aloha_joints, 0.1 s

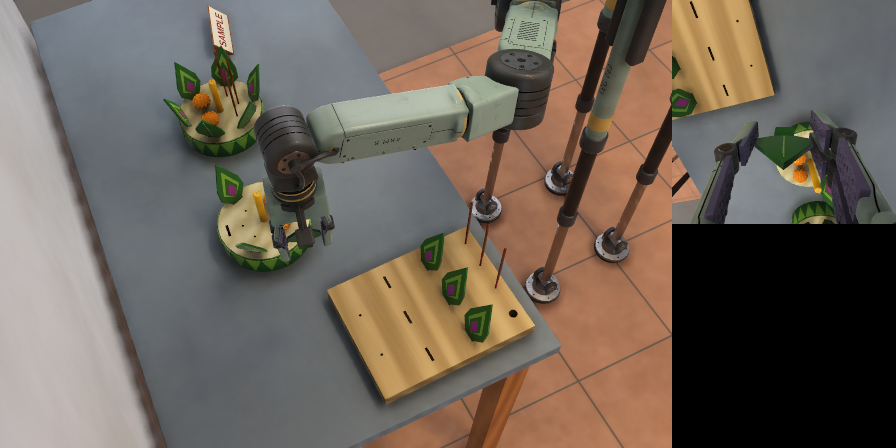R joints -57 111 88 60 71 102 -82, 788 259 942, 0 -2 -100, 97 -23 0, 55. Torso joints 554. Base. Camera 933 844 1913, -17 -51 -84, -90 42 -7
[-0.998, 1.936, 1.532, 1.054, 1.248, 1.784, -1.433, 0.46, 0.554, 0.000, 0.000, 0.000]

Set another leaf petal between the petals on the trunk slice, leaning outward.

[-0.940, 1.932, 1.529, 1.026, 1.264, 1.787, -1.298, 0.46, 0.554, 0.000, 0.000, 0.000]
